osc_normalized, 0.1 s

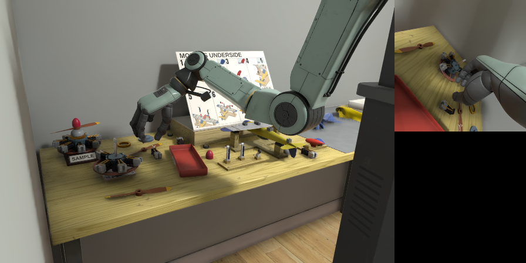R 469 372 892, 21 17 -96, -26 96 11, 28, tips 20 33 149, 30 80 150, 8 80 150, -14 49 79. Camera -414 446 1196, 92 -23 -31, -24 -97 2

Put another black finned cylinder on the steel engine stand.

[0.042, -0.034, -0.059, -0.045, 0.033, -0.007, 0.51, 0.000, 0.000, 0.000, 0.000, 0.000, 0.000, 0.000, 0.000, 0.000, 0.000, 0.000, 0.000]
